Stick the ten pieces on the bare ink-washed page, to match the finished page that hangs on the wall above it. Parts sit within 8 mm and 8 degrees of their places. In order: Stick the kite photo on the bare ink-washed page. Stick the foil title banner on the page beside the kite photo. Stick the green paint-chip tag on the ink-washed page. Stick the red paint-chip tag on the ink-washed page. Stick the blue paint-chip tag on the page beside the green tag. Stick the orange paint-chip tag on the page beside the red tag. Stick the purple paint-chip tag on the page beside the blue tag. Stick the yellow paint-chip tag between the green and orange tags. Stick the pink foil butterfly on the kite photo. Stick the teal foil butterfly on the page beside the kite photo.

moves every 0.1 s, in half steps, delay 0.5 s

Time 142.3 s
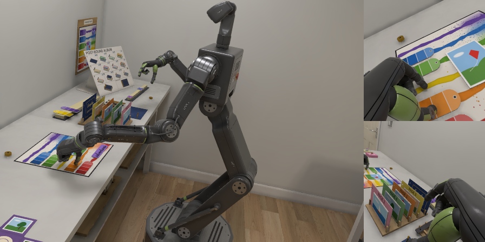C521 R466623728481581445420455461050t515502624i515591625m506544574r490540566l479539560e554639765 L413676556500596528599504485019t515478624i515430626m507457574r490460566l479461559e503633570

L503494502501500496500
L502476504498498492500
L501448503499490494500
L501428506500480500500
L499414509500470500500
L495408514500466500500
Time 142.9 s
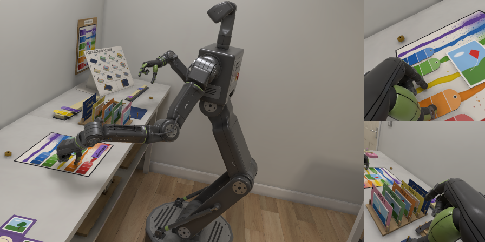C521 R466623728481581445420455461050t515502624i515591625m506544574r490540566l479539560e554639765 L413676557502596528599502485019t515477624i515430626m507456575r490460566l479461559e503633570

L492412516500464500500e493502507
L489420519500464500500
L486430524503464499500
L484436528503464499500
L483448529501466498500
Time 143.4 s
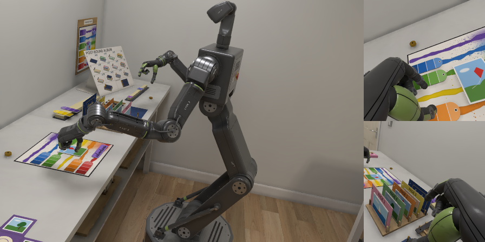C521 R466623728481581445420455461050t515502624i515591625m506544574r490540566l479539560e554639765 L412660558500596527600500503019t515477624i515430626m507456575r490460566l479461559e505633568

L479454531500464500500
L476464535500464500500
L474472538500464500500
L471480539500464500500
L473486537500466500500
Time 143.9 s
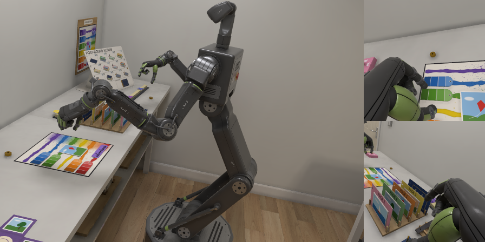C521 R466623728481581445420455461050t515502624i515591625m506544574r490540566l479539560e554639765 L407640564490596526592500538019t515477624i515430626m507456575r490460566l479461559e499632571

L483492525500480500500
hold
hold
L504498501500500500500
hold
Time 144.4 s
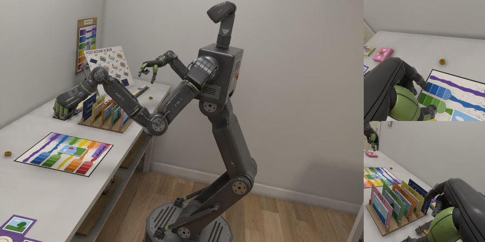C521 R466623728481582445420455461050t515502624i515591625m506544574r490540566l479539560e554639765 L399634574482596520575500567019t515477624i515430626m507456575r490460566l479461559e489631579

B500499499
B502494491
B506483475
L503494507500500500500 B509471458
B512461444
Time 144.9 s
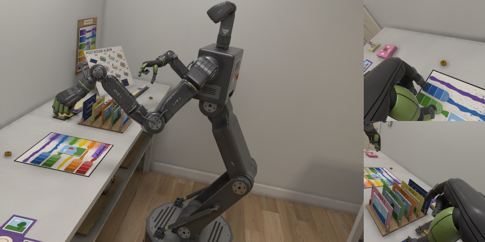C521 R466623728481581445420455461050t515502624i515591625m506544574r490540566l479539560e554639765 L398633575481596520573500569019t515477624i515430626m507456575r490460566l479461559e488631580

B514454435
B514453433
L503498495 B513455437
B511461444
B509470457
